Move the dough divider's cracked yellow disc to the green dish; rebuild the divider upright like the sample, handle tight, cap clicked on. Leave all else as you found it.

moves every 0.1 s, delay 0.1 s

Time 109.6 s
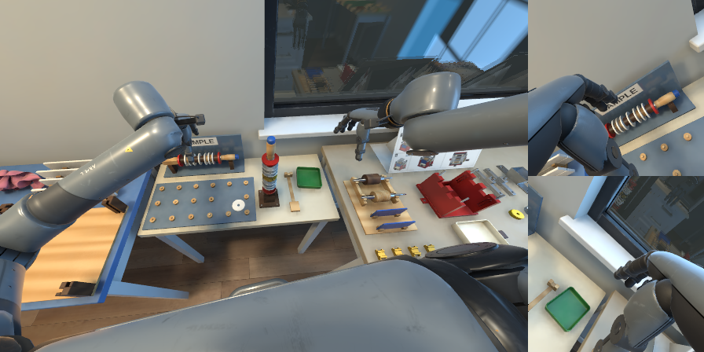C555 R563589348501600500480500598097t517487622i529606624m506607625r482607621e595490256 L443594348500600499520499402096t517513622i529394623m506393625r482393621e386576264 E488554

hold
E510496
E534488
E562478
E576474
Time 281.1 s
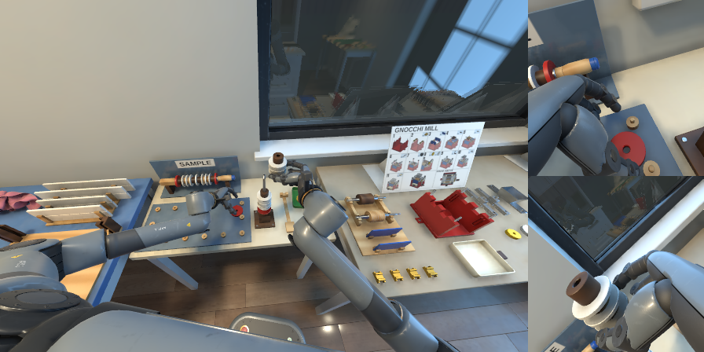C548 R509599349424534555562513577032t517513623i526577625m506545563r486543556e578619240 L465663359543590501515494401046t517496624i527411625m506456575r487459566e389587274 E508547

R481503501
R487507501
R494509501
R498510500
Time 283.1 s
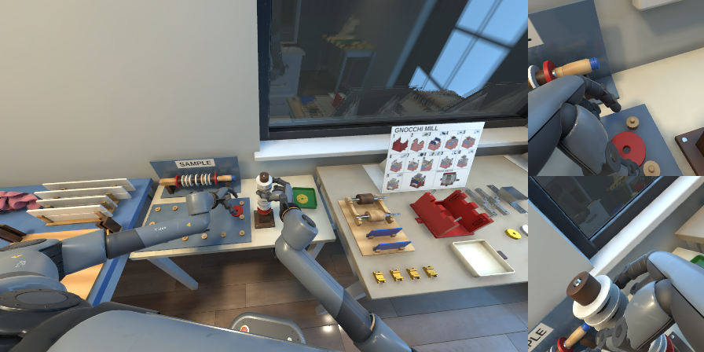C548 R502624350424534555562513577032t517513623i526577625m506545563r486543556e571622232 L465663359543590501515494401046t517496624i527411625m506456575r487459566e389587274 E508547

R500511499
R500507499
hold
hold
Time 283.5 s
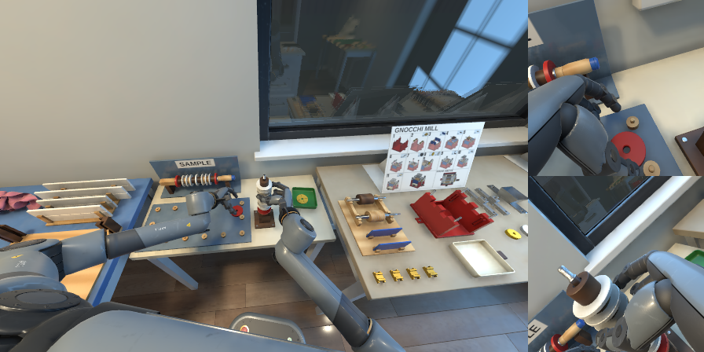C548 R502628350424534555562513577032t517513623i526577625m506545563r486543556e570622231 L465663359543590501515494401046t517496624i527411625m506456575r487459566e389587274 E508547

Rt503521497i498479496
Rt501507499i499493499
Rt500499500i500501500
Rt500499500i500501500
Rt500498500i500501500
Rt500498500i500502500
Rt500495500i500505500m500500502r500499502
Rt500492500i501510500m500499505r500499505
Rt500492500i501510500m500498507r500498507
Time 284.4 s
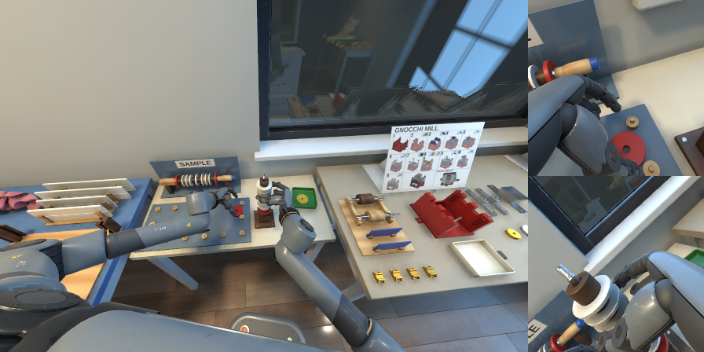C548 R502628350424534555562513577040t516507623i527583625m506545565r487542557e570622231 L465663359543590501515494401046t517496624i527411625m506456575r487459566e389587274 E508547

Rm500499507r500498506
Rt500498500m500500506r500499505
hold
Rr500500502
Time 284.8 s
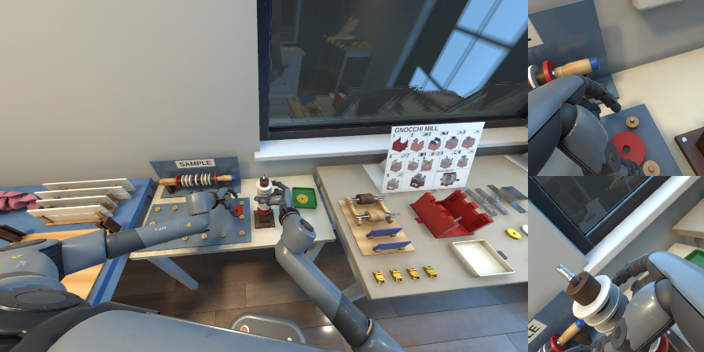C548 R502628350424534555562513577050t516501623i528591625m506543573r487540565e570622231 L465663359543590501515494401046t517496624i527411625m506456575r487459566e389587274 E508547

Rm500500501
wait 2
R501500500
R507500495
R514500490
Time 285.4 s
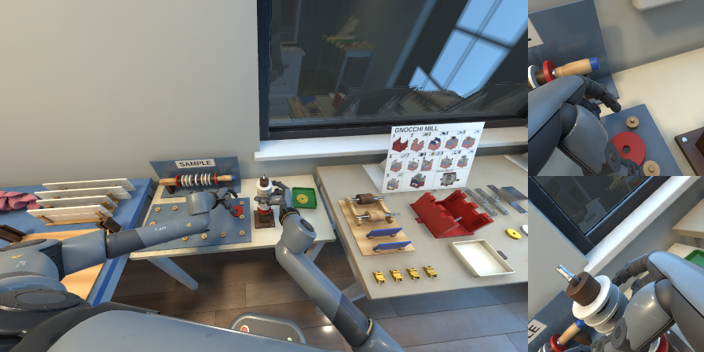C548 R503628349424534555562513577050t516501623i528591625m506544574r487540566e571622229 L465663359543590501515494401046t517496624i527411625m506456575r487459566e389587274 E508547

R522500484e519495483
R527499480e524492478
R532498477e526489472
R536495475e528486468
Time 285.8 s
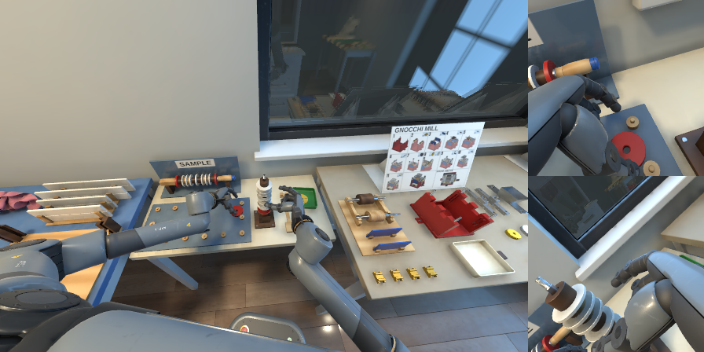C548 R514627341424534555562513577050t516501623i528591625m506544574r487540566e580619220 L465663359543590501515494401046t517496624i527411625m506456575r487459566e389587274 E508547

R541492471e530481464 L500505499500499501500
R542490469e530475461 L500510499500498501500
R543489469e528470460 L500516499
R541490471e523468461 L499519499500498500500
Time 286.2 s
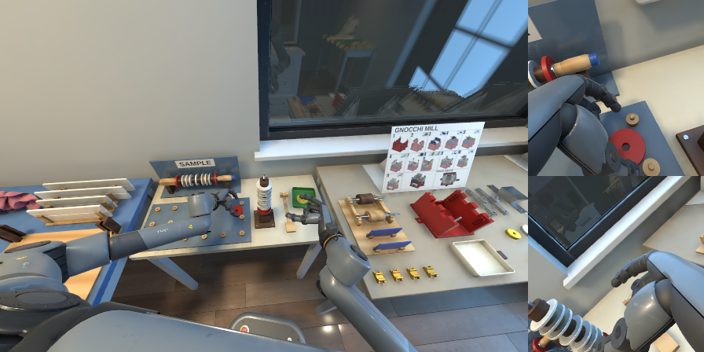C548 R532623328424534555562513578050t516501623i528591625m506544574r487540566e593608203 L465667359542591502517495402046t517496624i527411625m506456575r487459566e390590274 E508547

R531492478e515474469 L500518499
R520495485e508482479 L500513500
R509498493 L500507500
R503499499
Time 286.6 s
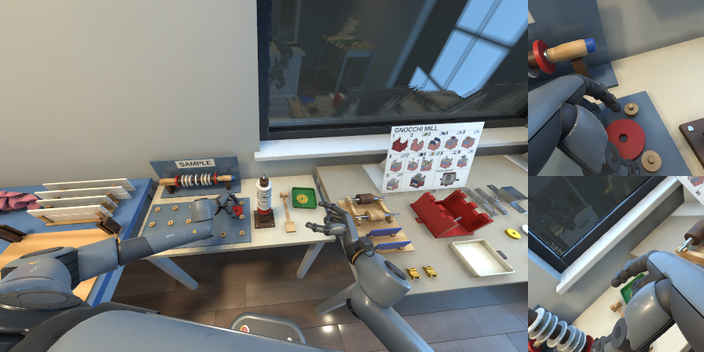C548 R542620320424534555562513578050t516501623i528591625m506544574r487540566e598599194 L465673359542591503518494402046t517496624i527411625m506456575r487459566e393594273 E508547

hold
R500500500
L500500500
L500502500
L500504501
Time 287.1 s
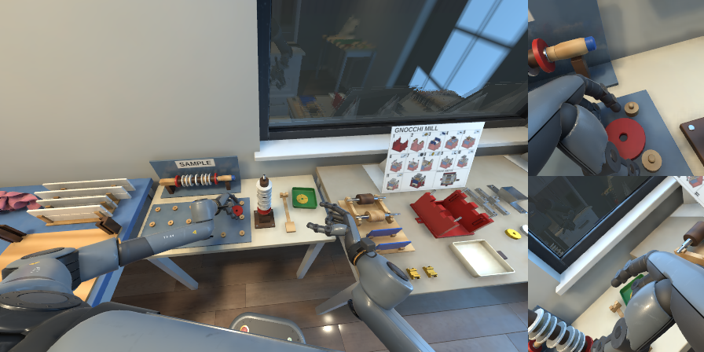C548 R542620320424534555562513578050t516501623i528591625m506544574r487540566e598599194 L465673359542591503518494402046t517496624i527411625m506456575r487459566e393594272 E508547

L500504501
L500504500
L500500500
hold
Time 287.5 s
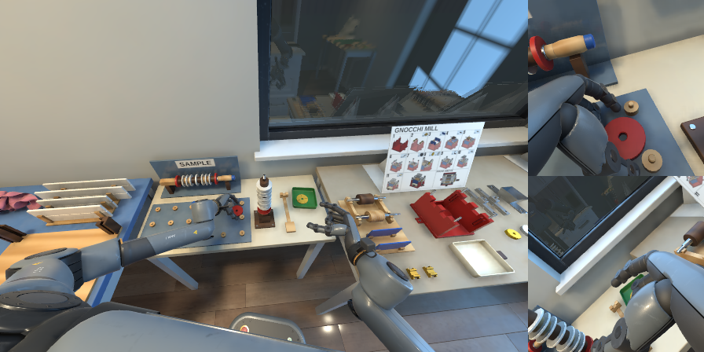C548 R542620320424534555562513578050t516501623i528591625m506544574r487540566e598599194 L465674359542591502518494402046t517496623i527411625m506456575r487459566e393594273 E508547

hold
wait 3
Lt500499500i500503500
L499500500t500493500i499509500
Lt500488500i499514500
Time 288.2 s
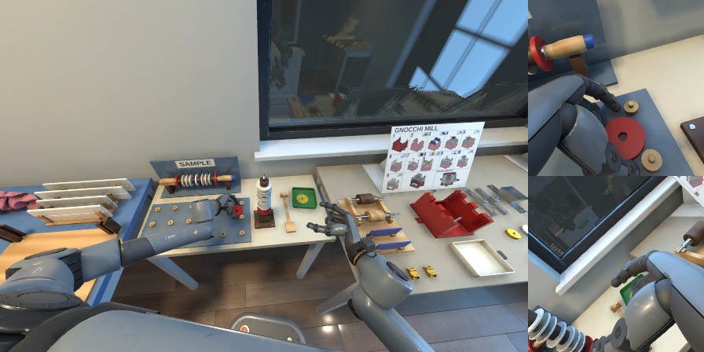C548 R542620320424534555562513578050t516501623i528591625m506544574r487540566e598599194 L465674359542591503518494402045t517496623i527413625m506456575r487459566e393594272 E508547

Li499513500
Lt500490500i499512500
Lt500498500i500503500
Lt501491500i500509499m500500497r500500497
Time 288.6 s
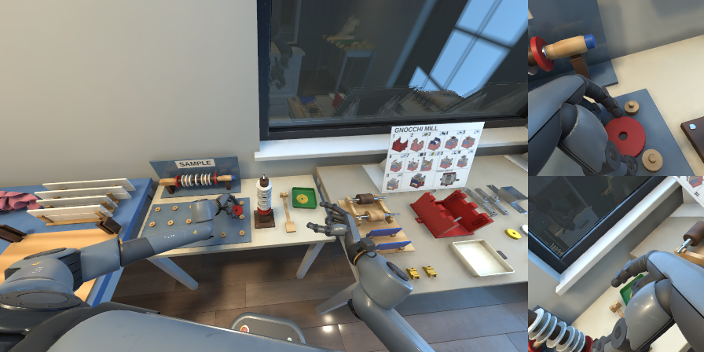C548 R542620320424534555562513578050t516501623i528591625m506544574r487540566e598599194 L465674359542591503518494402035t517490624i526423625m506456575r487459566e393594272 E508547

Lt501483499i499515497
Lm500500497r500500497
Lt501481498i498517497m500500497r500500497
Lt501485499i499513498m500500497r500500497
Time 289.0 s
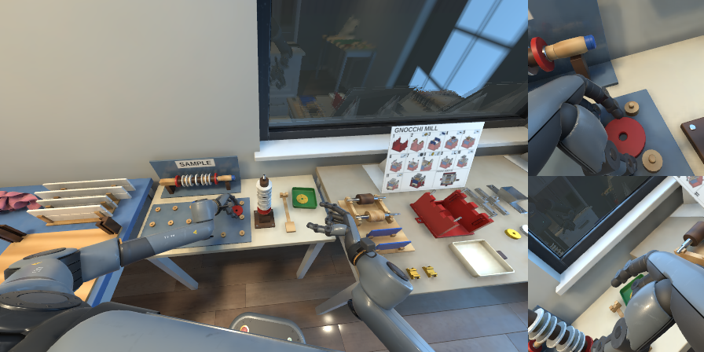C548 R542620320424534555562513578050t516501623i528591625m506544574r487540566e598599194 L465674359542591503518495402033t516489624i526424625m506456571r487459563e393594273 E508547

Lt501491499i499508499m500500497r500500497
Lt501493499i499506499m500500497r500499498
Lm500500499r500499500
hold
Lm500500502r500500502
L500498499
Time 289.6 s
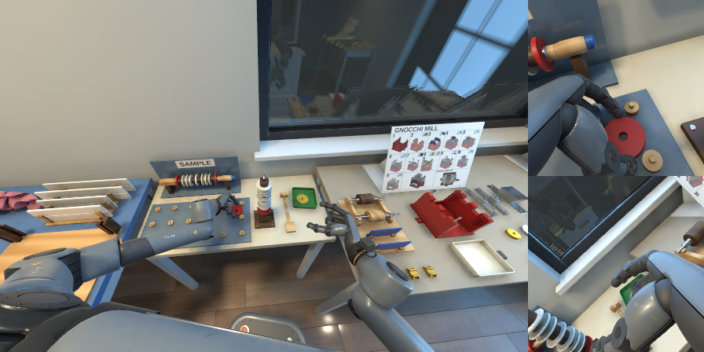C548 R542620320424534555562513578050t516501623i528591625m506544574r487540566e598599194 L465674359542591503518495402034t517490623i526423625m506456568r487458561e393594272 E508547

L500494499
L500489500
L500486501t500493500i499507499
L501486501t500494500i499507499
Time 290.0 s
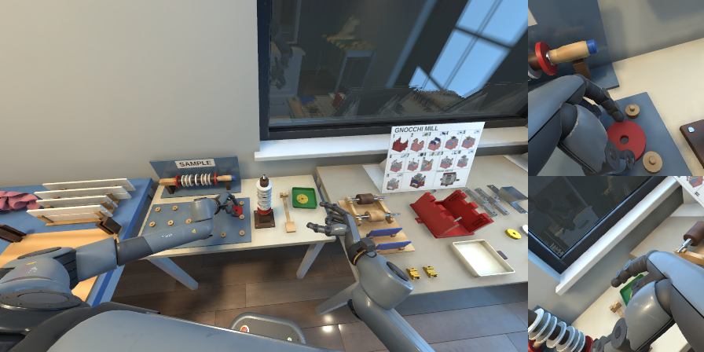C548 R542620320424534555562513578050t516501623i528591625m506544574r487540566e598599194 L465670359542591503518494402022t517482623i526430624m506456569r487459562e392592272 E508547

L500489500t499501501i500498501m500501506r500501505
L500493500t500497500i500500501
L500498500t500496500
hold
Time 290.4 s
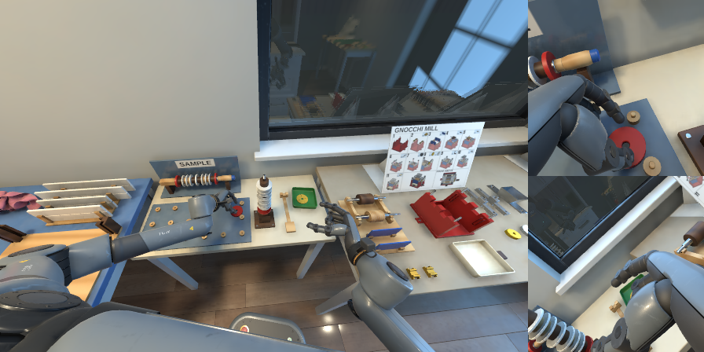C548 R542620320424534555562513578050t516501623i528591625m506544574r487540566e598599194 L465667359542591503518494402018t517479623i525432625m506457574r487460566e390590273 E508547

Lt500497500i500503500
Lt500501500i500499500
Lt500509501i501491501
Lt500518501i502481501
Lt500518500i502480500
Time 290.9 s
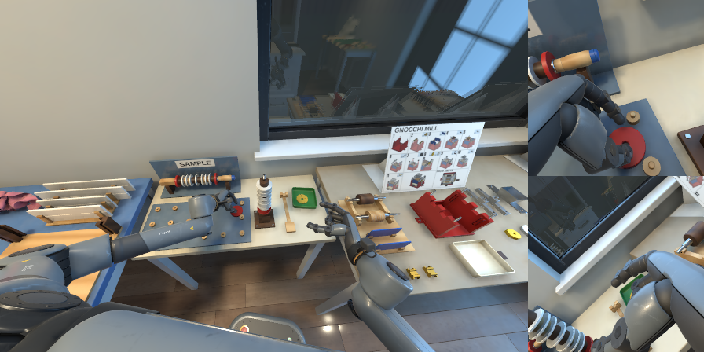C548 R542620320424534555562513578050t516501623i528591625m506544574r487540566e598599194 L465667359542591503518494402022t517481624i526428625m506457575r487460567e391591273 E508547

hold
hold
hold
Lt500501500
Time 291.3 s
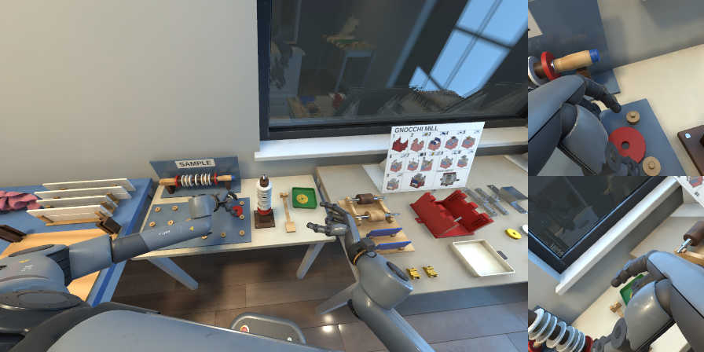C548 R542620320424534555562513578050t516501623i528591625m506544574r487540566e598599194 L465667359542591503518494402045t517495624i527412625m506457575r487460567e391591273 E508547

hold
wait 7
L500502500
L500506500
L500510499
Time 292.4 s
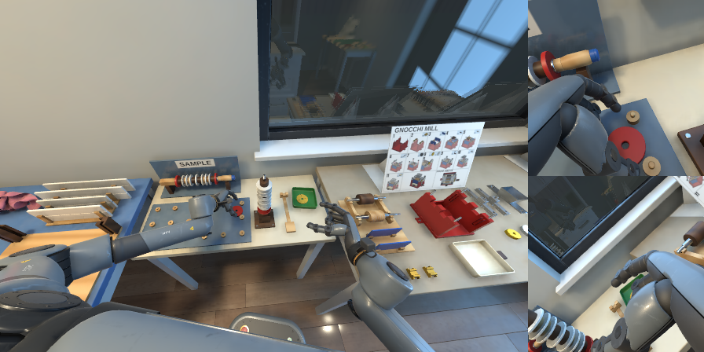C548 R542620320424534555562513578050t516501623i528591625m506544574r487540566e598599194 L465668359542591503518495402046t517496624i527411625m506457575r487460567e391591273 E508547

L500512499
L500511499
L499509500
L500506500
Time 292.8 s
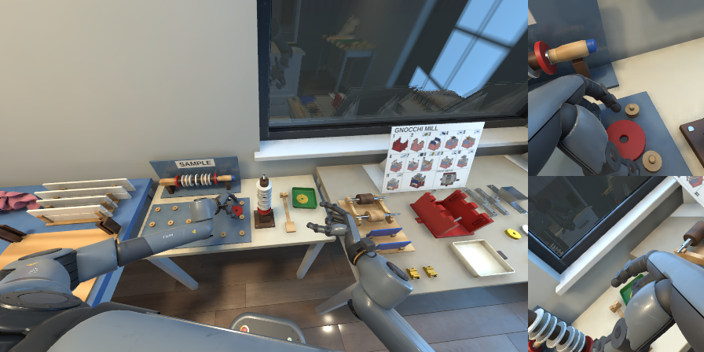C548 R542620320424534555562513578050t516501623i528591625m506544574r487540566e598599194 L465672359542591503518494402046t517496624i527411625m506457575r487460567e393594272 E508547

L500503500
hold
hold
Lt500496500i499506500
Lt500490500i499511500
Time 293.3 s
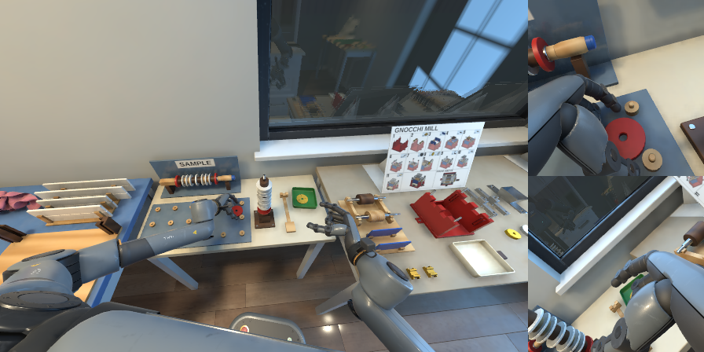C548 R542620320424534555562513578050t516501623i528591625m506544574r487540566e598599194 L465673359542591503518494402046t517496624i527411625m506457575r487460567e393594272 E508547

Lt500490500i499512500
Lt500491500i499512500
Lt500502500i500505500
Lt501496500i500505499m500500499r500500499
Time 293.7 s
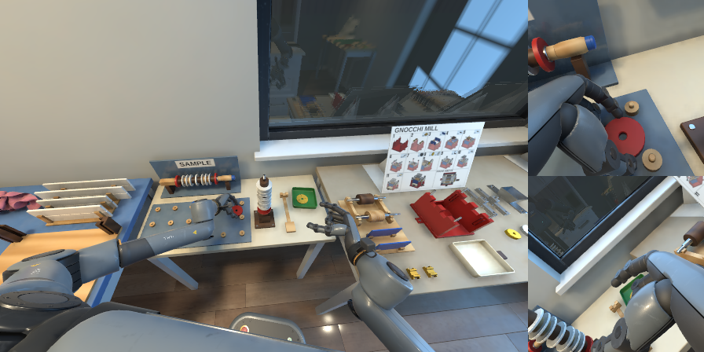C548 R542620320424534555562513578050t516501623i528591625m506544574r487540566e598599194 L465673359542591503518495402032t517489624i526423625m506457575r487460567e393594272 E508547

Lm500500498r500500498
Lt501491499i500505499m500500497r500500497
L500501500t500493499i499506499
Li500507499m500500498
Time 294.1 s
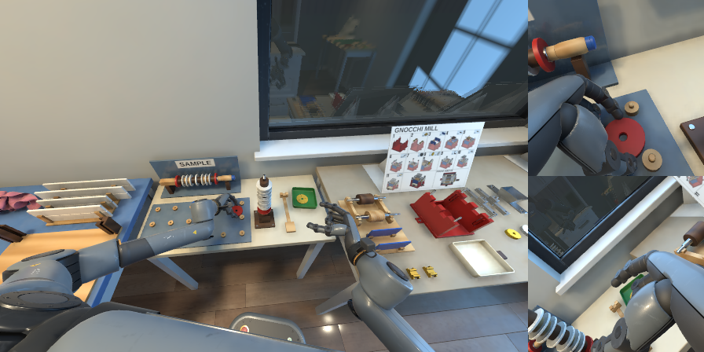C548 R542620320424534555562513578050t516501623i528591625m506544574r487540566e598599194 L465673359542591503518495402029t517487623i526425624m506457572r487460564e393594272 E508547

Lt500494500r500500499
Lt500493500i500506500
Lt500492499i499507499m500500499r500500499
Lt500491499i499508499m500500498r500499499
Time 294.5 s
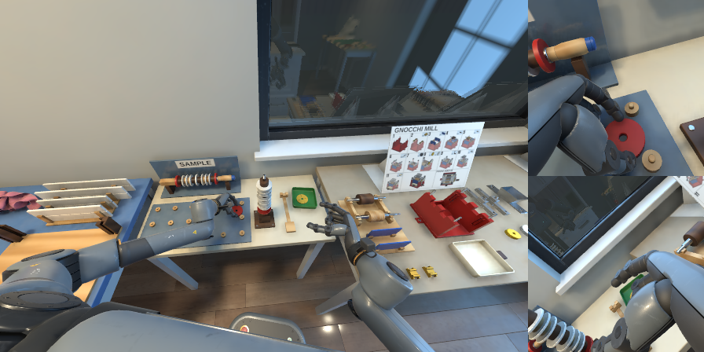C548 R542620320424534555562513578050t516501623i528591625m506544574r487540566e598599194 L465673359542591503518495402026t517485624i526428624m506457571r487460563e393594272 E508547

Lt500492499i499508498r500499498
Lt500492499i500509498m500499498
L500502499t500491499i499510498
Lt500490499i499511498m500500498r500500499
Lt500489498i499512497r500500499
Lt500488498i499513496
L500501500t500487498i499514496m500500499r500500499
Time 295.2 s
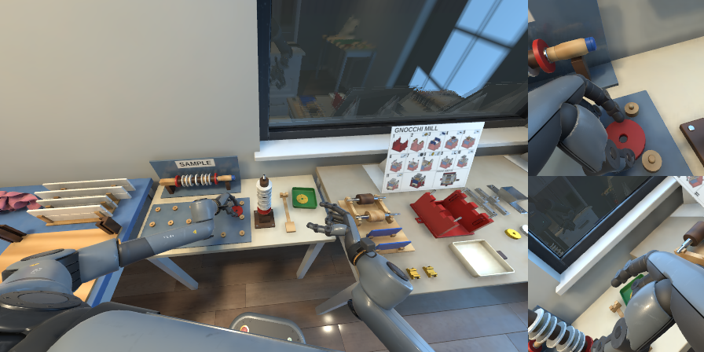C548 R542620320424534555562513578050t516501623i528591625m506544574r487540566e598599194 L465673359542591503518494402023t517482623i526430625m506456567r487459560e393594272 E508547

Lt501486498i499515496r500500498
Lt501484497m500499499r500499498
L499499500t501483497i499517495m500499498
L499497500
L500495500r500500499
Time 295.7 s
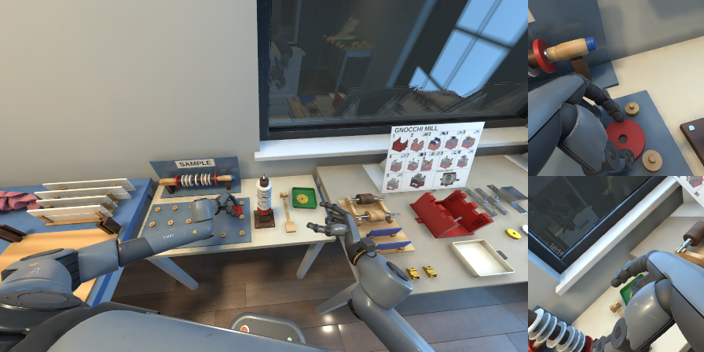C548 R542620320424534555562513578050t516501623i528591625m506544574r487540566e598599194 L465672359542591502518494402023t516482623i526430625m506455565r487458558e393594272 E508547

L501492500t501490499i499510498m500500498
L501491500t502493499i500507498r500499498
L500493500
L499495500
